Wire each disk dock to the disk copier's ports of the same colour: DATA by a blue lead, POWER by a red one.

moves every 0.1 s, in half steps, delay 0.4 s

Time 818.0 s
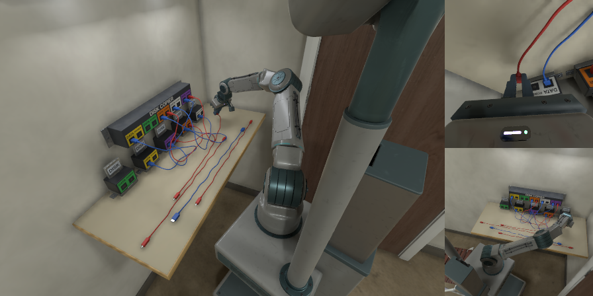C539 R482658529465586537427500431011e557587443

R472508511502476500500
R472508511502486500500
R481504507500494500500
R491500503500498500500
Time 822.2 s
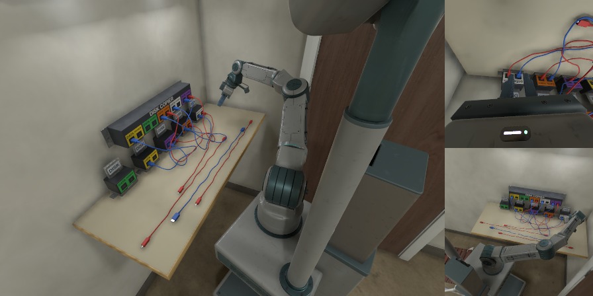C539 R492637517450586505491501400020e572590441

R478514393498470500500e532492477
R472518394498470500500e523496484
R472520394498470500500e519498487
R472522393500470500500e516500491
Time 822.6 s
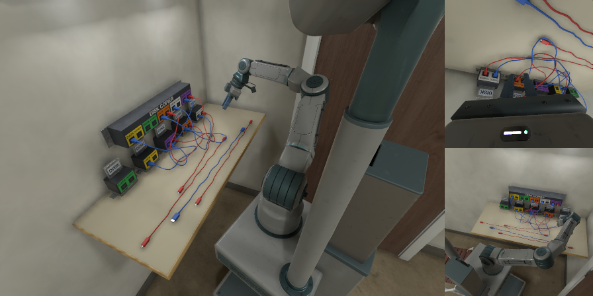C539 R495635495450587494513501401020e584586433

R472520395500470500500
R472518395498470500500
R474518396498472500500
R476516394500472502500
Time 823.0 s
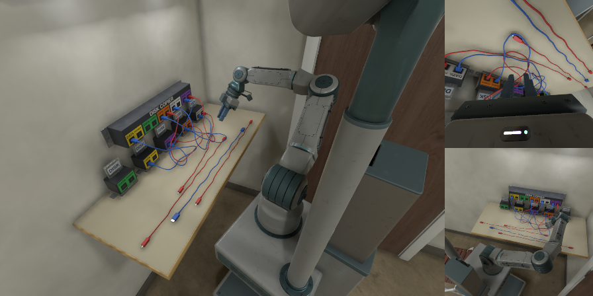C539 R489639472453587483534501406020e589585430

R476514394500472500500e497504504
R476514396500472500500
R476518396498470500500
R474518396498470500500
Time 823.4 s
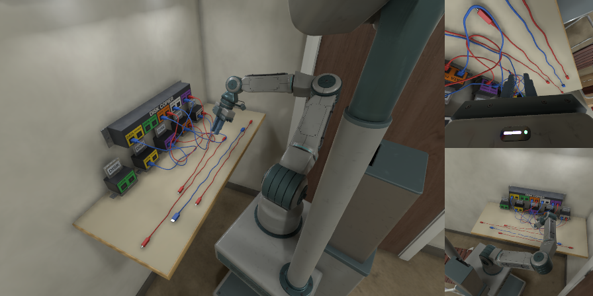C539 R484643448458587473554500416020e589584429

R470520397500472500500
R467524401500472500500
R462528404498472500500e439504532
R455532409498472500500e424512539
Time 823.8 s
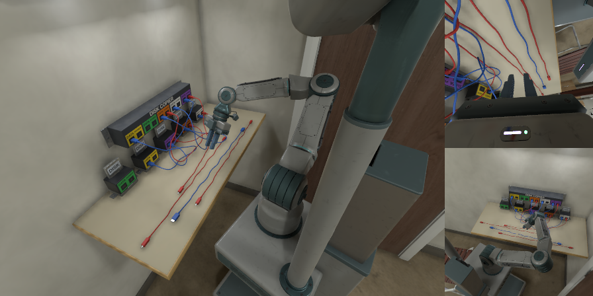C539 R478647426465587465571500430020e585584432

R448536416500470500500
R439540430500472502500
R430542447500474502500
R432534474500480500500
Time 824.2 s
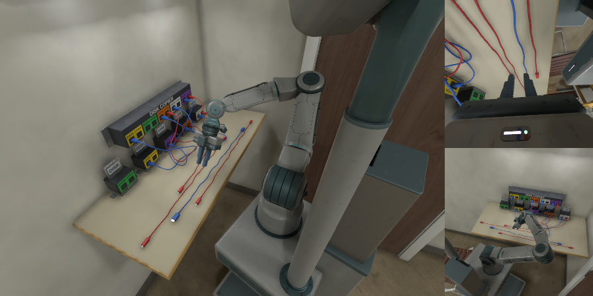C539 R470653404474587458584500446020e572584438

R440524497500488500500
R462512506
R485504503
hold
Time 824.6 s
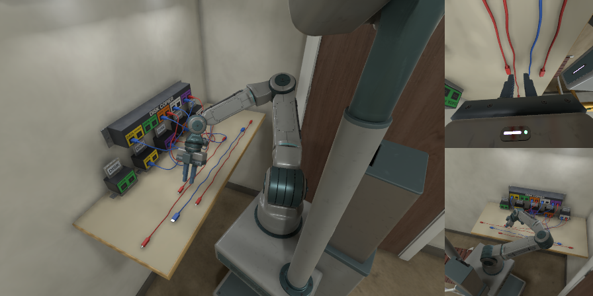C539 R456662393482587453593500464020e548588445

hold
hold
R499510494500502500500
R498520489500506500500
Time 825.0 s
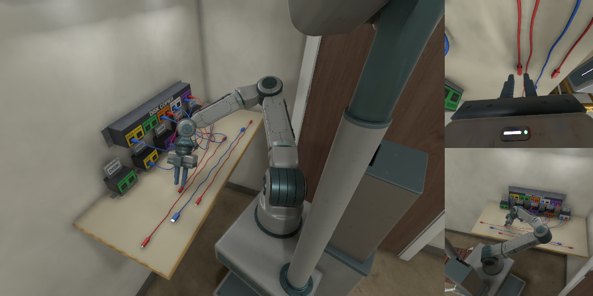C539 R451663393483587453594500466020e543590446

R500522490
R499516496
R492510501
R487506504
R491508503
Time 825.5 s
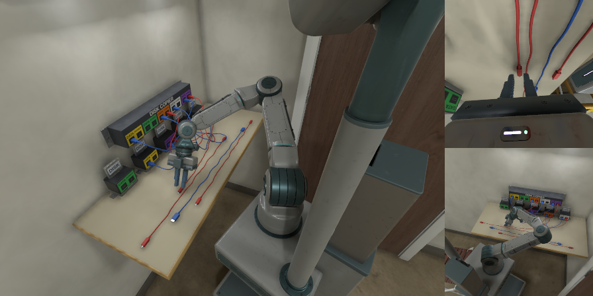C539 R450666392482587454593500463020e542590446

R500512502
hold
Re502508502
R500504500500500500480
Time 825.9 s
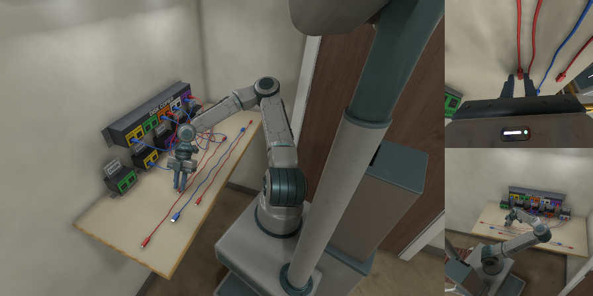C539 R449668392482587453593500463020e540591446

hold
hold
hold
hold
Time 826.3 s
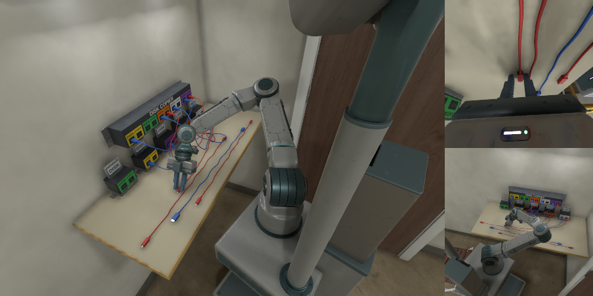C539 R449669392482587453593500463020e540592447

hold
R500492500502502500500
R502476502502506500500
R509448506500514500500
R518426513498524500500
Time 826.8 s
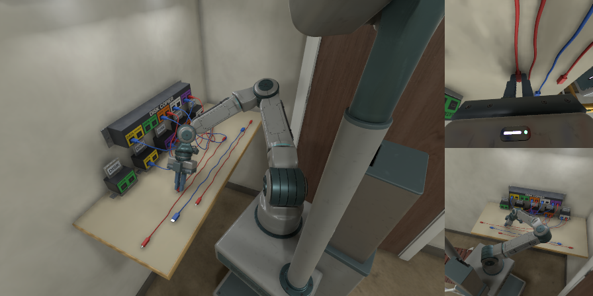C539 R449669392482586453593500463011e540592447

R528418525498532500500
R532420536500536500500e584448462
R532426550500538500500e582458462
R528436562500538500500
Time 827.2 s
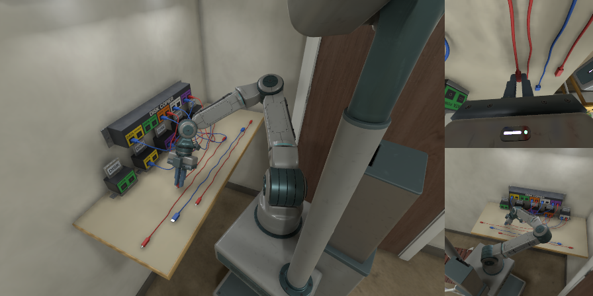C539 R451659394477587456588500453011e547584443

R524444573500538500500
R520452581500538500500
R515460588498538500500
R512466592500538500500
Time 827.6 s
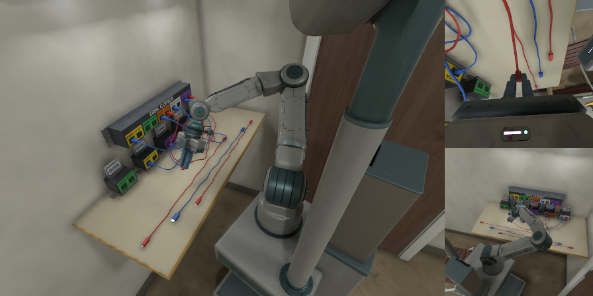C539 R458643404465587465571500430011e565574434

R512470594500538500500
R512470594500538500500
R510474595500538500500
R510476595502538500500e500486486
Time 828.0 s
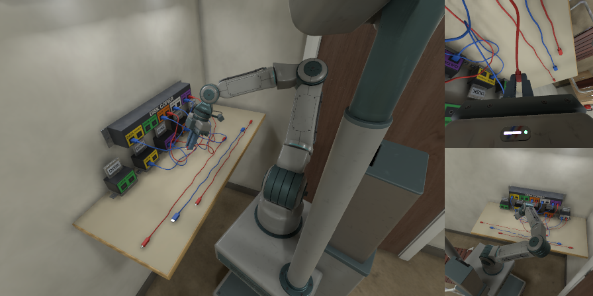C539 R461634423456587476548500412011e574569427

R509474597502538500500
R507476597500538500500
R501478596500538500500
R493482596500538500500
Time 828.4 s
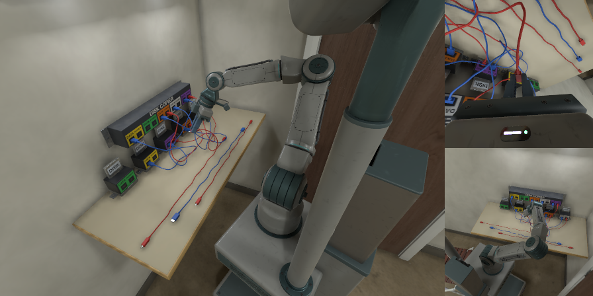C539 R463627444451586489521500402011e576566423

R481486594500538500500
R468492590502538500500
R451498579502538500500e428494516
R439504566502536500500e422500519
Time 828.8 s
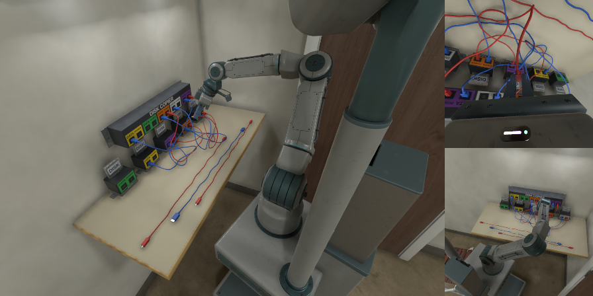C539 R464623465450586503493499400011e571562422

R438504550502526500500
R450502532500516500500
R471502515500508500500
R487502506
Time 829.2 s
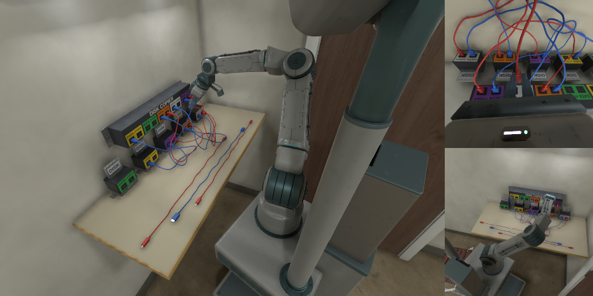C539 R454622483453586517465500406011e556561426

hold
hold
hold
R489500504
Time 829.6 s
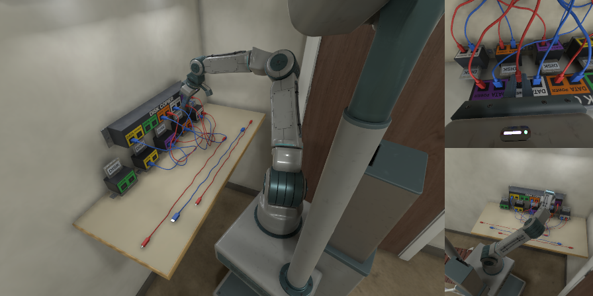C539 R447622487454586521458500409011e548562428

R480502509
R476504510
R478500510
R480500509
R478498510
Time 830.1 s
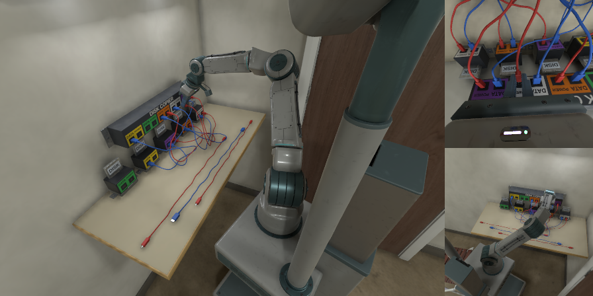C539 R445622488454586521458500409011e546563429

R478498510
hold
R493500503
R500500498
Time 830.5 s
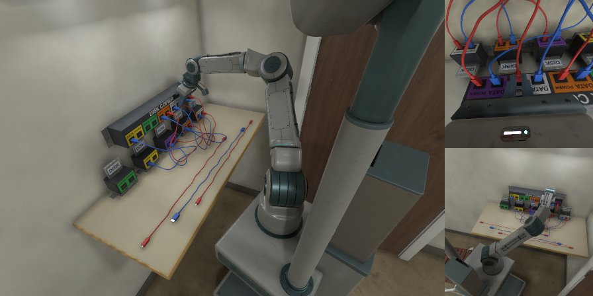C539 R443622489455587520458500409011e542565430

R503500496
R502500498
hold
hold
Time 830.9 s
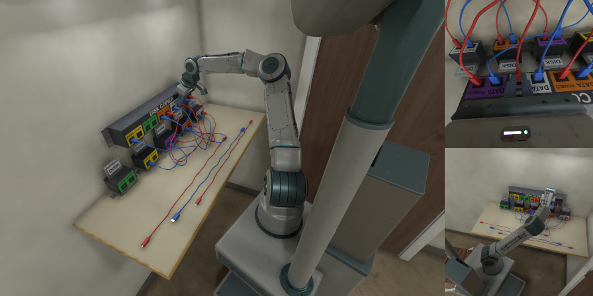C539 R442623490455587521458500409011e542565430

R500498498500500500510
R500498498500500500509
R502500498
hold
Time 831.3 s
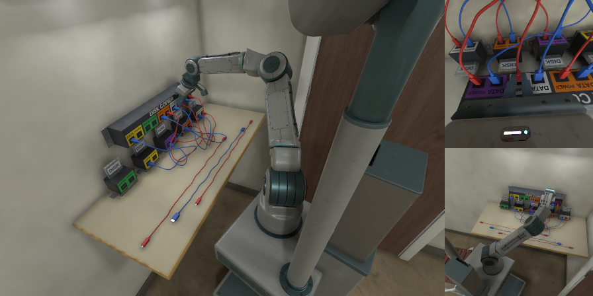C539 R442623490454586521458500409011e543564430

R506496499500498500500
R514486492500496500500
R534480478500492500500e539488489
R562478460500484500500e569484480
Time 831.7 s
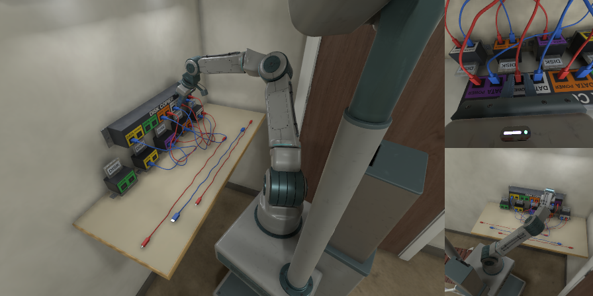C539 R442623489454586521458500409020e543564429

R574486440500476500500e585484470
R569498421500470500500e587486467
R551510406500468500500e577492469
R533516396500468500500e561496474
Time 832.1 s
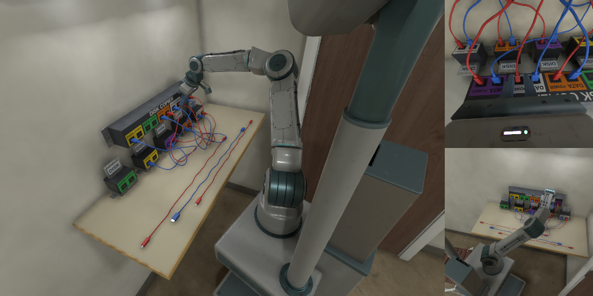C539 R450619485453586518464500407020e552562427

R513520391500468500500
R496522388498468500500
R483524387498468500500
R477524388498468500500
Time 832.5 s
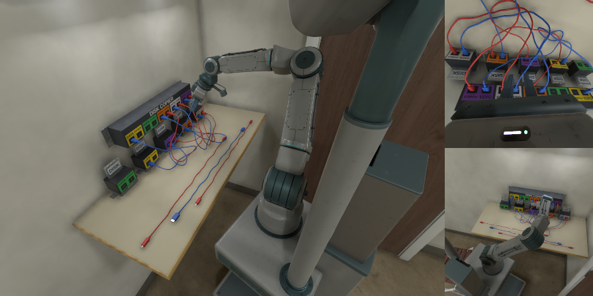C539 R462620465450586508486501401020e568559420

R473522390500468500500
R471522391500468500500e481504513
R468524393498470500500e474506518
R468526395498470500500e466506520
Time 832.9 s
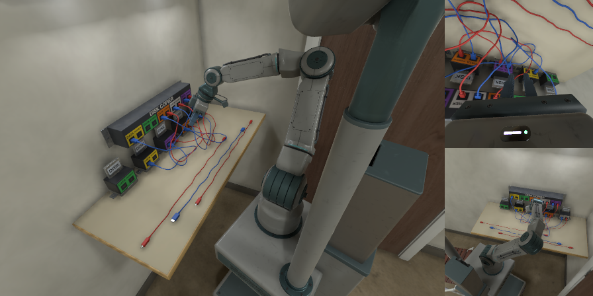C539 R459626441450586495510500400020e572559418

R468526393500468500500e458504519
R468526393500468500500e450502518
R470528393500470500500e442502516
R472528395500470500500
